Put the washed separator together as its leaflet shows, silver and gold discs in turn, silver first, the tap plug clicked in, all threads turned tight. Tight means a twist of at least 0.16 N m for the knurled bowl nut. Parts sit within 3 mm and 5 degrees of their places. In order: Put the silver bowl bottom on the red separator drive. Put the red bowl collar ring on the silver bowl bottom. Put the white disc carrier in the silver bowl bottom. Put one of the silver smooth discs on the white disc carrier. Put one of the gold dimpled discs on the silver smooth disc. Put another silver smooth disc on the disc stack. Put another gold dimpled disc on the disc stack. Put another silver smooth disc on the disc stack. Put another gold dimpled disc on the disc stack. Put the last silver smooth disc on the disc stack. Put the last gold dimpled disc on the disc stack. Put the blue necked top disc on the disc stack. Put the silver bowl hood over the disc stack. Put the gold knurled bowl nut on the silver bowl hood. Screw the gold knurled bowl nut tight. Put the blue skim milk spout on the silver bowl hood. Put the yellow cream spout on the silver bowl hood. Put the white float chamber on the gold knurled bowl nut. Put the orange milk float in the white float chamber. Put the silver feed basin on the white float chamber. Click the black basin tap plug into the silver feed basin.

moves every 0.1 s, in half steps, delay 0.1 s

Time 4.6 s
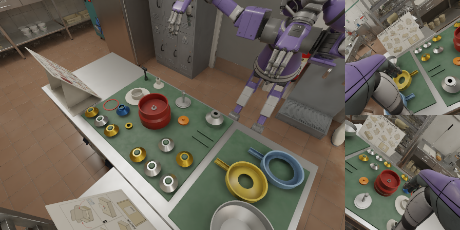C550 R510590459500600500438500422096t515488623i521606624m504606625r487607622e552575538 L589593381500600500562500578096t515512623i521394624m504394625r487393622e670566367

hold
B501499500
B503496500
B505492499
B508487498
B511483498
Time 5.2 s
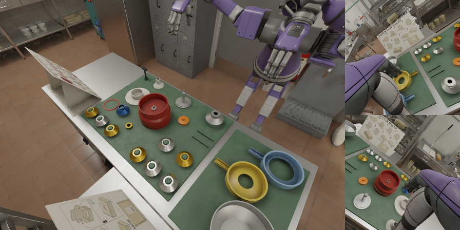C550 R508589459500600500437500422096t515488623i521606624m504606625r487607622e549575539 L587593381500600500563500578096t515512623i521394624m504394625r487393622e666566367

B514479498
B516475498
B518472497
B520469496
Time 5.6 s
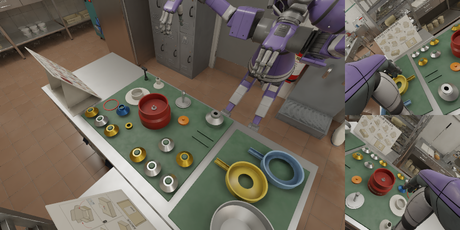C550 R497590461500600500437500422096t515488623i521606624m504606625r487607622e538575541 L575593383500600500563500578096t515512623i521394624m504394625r487393622e653566368

B521467496
B523464496
B524463496
B525462496
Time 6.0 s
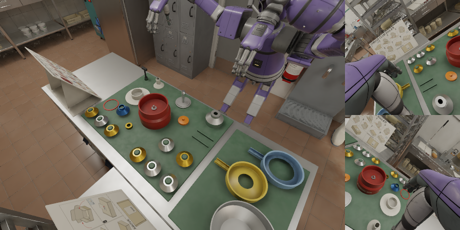C550 R480590465500600500436500423096t515488623i521606624m504606625r487607622e521575544 L557593385500600500564500577096t515512623i521394624m504394625r487393622e635566370

B525461496
B526459496
B525460496
B525461496
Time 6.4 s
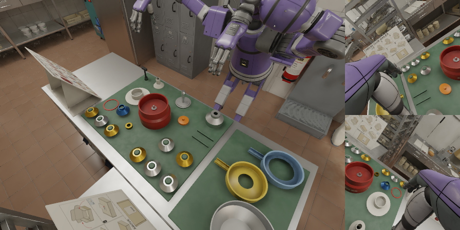C550 R460590469500600500435500424096t515488623i521606624m504606625r487607622e502575548 L536593389500600500565500576096t515512623i521394624m504394625r487393622e614566373

B525462496
B524463496
B522465496
B521467496
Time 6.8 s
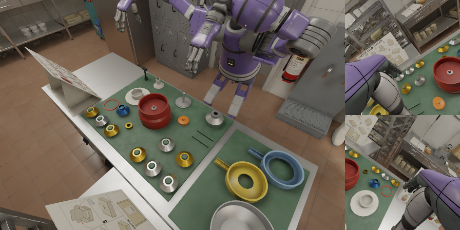C550 R441590473500600500434500425096t515488623i521606624m504606625r487607622e485575551 L517593392500600500566500575096t515512623i521394624m504394625r487393622e594566375

B519470496
B517474497
B515478498
B512481498
